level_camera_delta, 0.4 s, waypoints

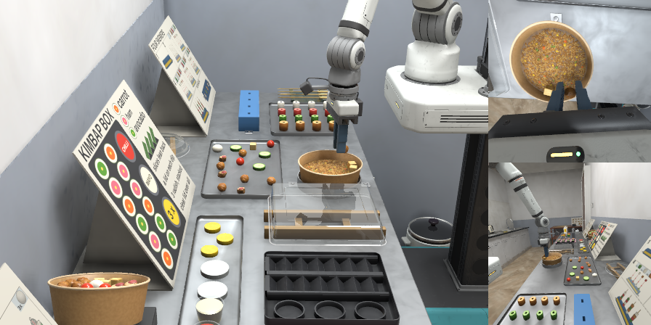R 225 576 1420, -1 100 -1, -12 1 99, 19. Base. Camera 664, 0 40 92, 100 0 0

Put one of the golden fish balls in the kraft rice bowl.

R503504501500495499498 B500500500
